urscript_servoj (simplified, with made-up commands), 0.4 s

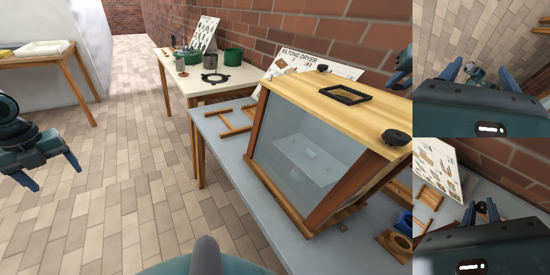R joints 115 67 -98 71 -102 77 -152, 573 -550 277, 52 -23 -82, -41 -91 0, 24. L joints 76 82 -71 114 90 -96 73, 376 390 109, 0 0 -100, 64 -77 0, 82. Torso joints 244. Base. Head 0 40. Camera 114 0 462, 77 0 -64, 0 -100 0
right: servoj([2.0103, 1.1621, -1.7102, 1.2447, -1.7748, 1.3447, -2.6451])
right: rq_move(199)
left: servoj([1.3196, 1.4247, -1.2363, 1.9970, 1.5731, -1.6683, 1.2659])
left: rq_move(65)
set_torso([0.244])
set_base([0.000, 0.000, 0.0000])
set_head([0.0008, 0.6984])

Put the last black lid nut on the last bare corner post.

right: servoj([2.1239, 1.0719, -1.6309, 1.3217, -1.7262, 1.5277, -2.6287])
right: rq_move(218)
left: servoj([1.3197, 1.4252, -1.2362, 1.9970, 1.5731, -1.6671, 1.2656])
set_base([0.000, 0.000, -0.0002])
set_head([0.0025, 0.6977])
